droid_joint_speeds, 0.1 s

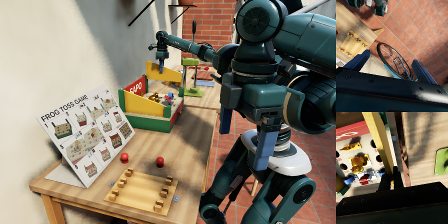R joints 92 98 -73 61 -99 106 -9, 241 -733 260, 1 0 -100, -49 -87 0, 9. L joints 142 73 -111 122 -62 107 -130, 319 314 354, 0 1 -100, 0 100 1, 110. Torso joints 408. Base. Camera 532 605 563, -22 -89 -40, -97 24 1

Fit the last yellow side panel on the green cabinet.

[-0.12, 0.01, -0.23, -0.01, 0.19, -0.30, 0.01, 1.00, 0.00, -0.01, 0.00, -0.01, 0.00, 0.00, 0.00, 0.00, 0.000, 0.000, 0.000, 0.00]
